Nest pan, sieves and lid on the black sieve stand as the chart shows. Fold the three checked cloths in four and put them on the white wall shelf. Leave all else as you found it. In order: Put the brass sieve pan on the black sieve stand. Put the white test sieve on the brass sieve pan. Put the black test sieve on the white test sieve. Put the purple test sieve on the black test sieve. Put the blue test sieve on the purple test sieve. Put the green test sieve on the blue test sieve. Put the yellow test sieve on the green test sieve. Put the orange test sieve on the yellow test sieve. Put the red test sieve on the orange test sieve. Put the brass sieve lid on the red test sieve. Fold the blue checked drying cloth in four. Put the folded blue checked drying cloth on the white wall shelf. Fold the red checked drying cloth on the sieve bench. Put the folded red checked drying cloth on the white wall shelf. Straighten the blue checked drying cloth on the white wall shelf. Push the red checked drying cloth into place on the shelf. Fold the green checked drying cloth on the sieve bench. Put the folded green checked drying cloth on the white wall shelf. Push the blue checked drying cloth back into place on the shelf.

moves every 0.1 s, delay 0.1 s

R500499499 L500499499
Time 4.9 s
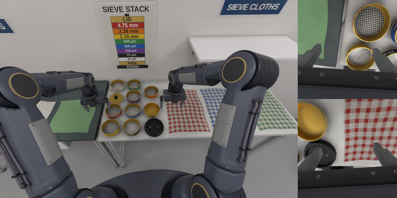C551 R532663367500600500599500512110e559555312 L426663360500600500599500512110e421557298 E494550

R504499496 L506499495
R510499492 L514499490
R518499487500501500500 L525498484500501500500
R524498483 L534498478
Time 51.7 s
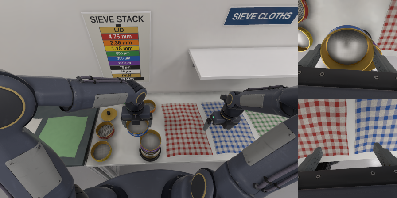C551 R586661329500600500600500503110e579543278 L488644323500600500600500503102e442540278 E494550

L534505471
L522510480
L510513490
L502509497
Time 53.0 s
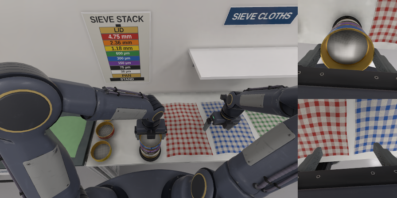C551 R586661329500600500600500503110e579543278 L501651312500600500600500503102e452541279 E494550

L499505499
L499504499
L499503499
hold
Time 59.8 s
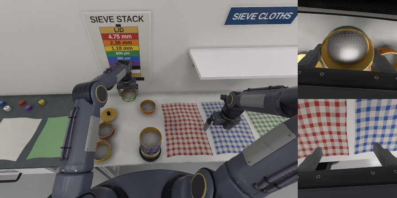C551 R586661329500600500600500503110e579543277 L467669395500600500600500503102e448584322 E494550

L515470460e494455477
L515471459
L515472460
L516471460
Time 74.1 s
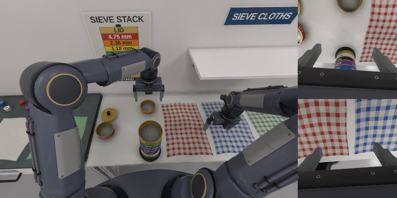C551 R586661329500600500600500503110e579543278 L499636357500600499600500503110e454553298 E494550

L497539529
L498539528
L498539527
L498539528
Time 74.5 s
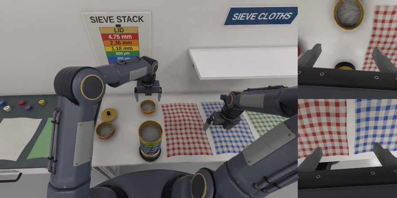C551 R586661329500600500600500503110e579543278 L498651369500600499600500503110e457562307 E494550

L498539527
L497542523
L498542519
L498533512
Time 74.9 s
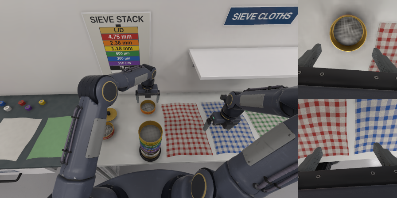C551 R586661329500600500600500503110e579543278 L497670380500600499600500503110e461577317 E494550

L499524506
L499511502
hold
hold
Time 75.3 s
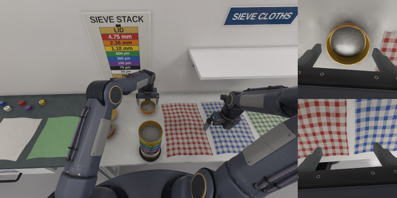C551 R586661329500600500600500503110e579543277 L497678383500600500600500503110e463585321 E494550

hold
hold
L500504498
L500510498
L500515499
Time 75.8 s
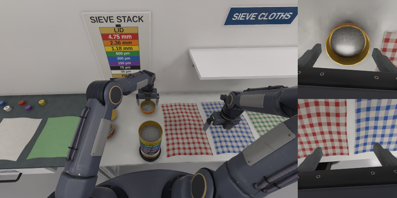C551 R586661329500600500600500503110e579543278 L497680383500600500600500503110e463586321 E494550

L500516500
L499514499
L499510499
hold
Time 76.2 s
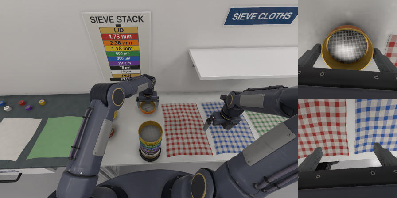C551 R586661329500600500600500503110e579543278 L497687383500600500600500503110e464590323 E494550

hold
hold
L499499498500500500486
hold
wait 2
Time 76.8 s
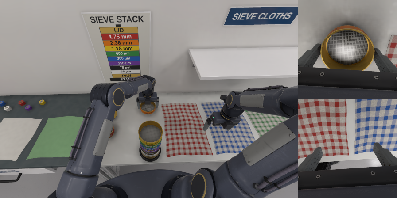C551 R586661329500600500600500503110e579543278 L497687383500600500600500503110e464590323 E494550

hold
hold
L499500499501500500490
L499500499501500500490
L499500499500500500490
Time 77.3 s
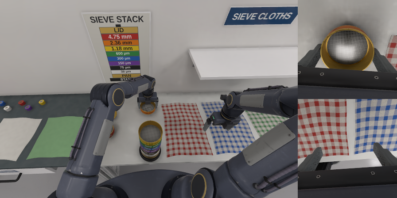C551 R586661329500600500600500503110e579543278 L497687383500600500600500503102e464590323 E494550

hold
hold
L499488499
L499475499
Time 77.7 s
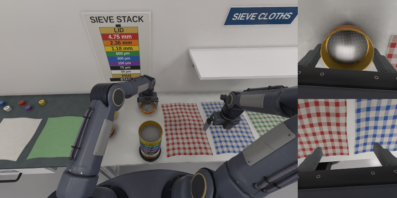C551 R586661329500600500600500503110e579543278 L497687383500600500600500503102e464590323 E494550

L500462496
L501455491
L501452485e491469486
L500454480
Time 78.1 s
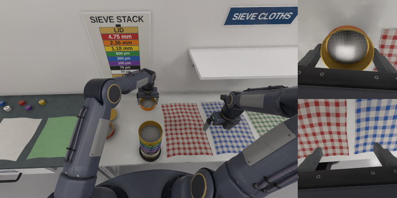C551 R586661329500600500600500503110e579543277 L497673381500600500600500503102e462580319 E494550

L500456478
L501457477
L501457477
L500456476
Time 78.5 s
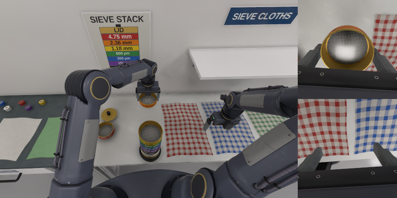C551 R586661329500600500600500503110e579543278 L498653372500600500600500503102e458566311 E494550

L500457476
L501456476
L501457474
L501462471
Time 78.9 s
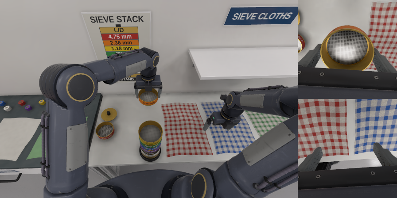C551 R586661329500600500600500503110e579543278 L499634362500600501600500503102e455554300 E494550

L501472464
L501483457
L501491452
L501497451
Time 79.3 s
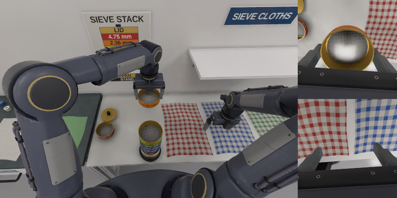C551 R586661329500600500600500503110e579543278 L499622347500600500600500503102e450545288 E494550

L501500450
L502500450
L502501450
L501504454
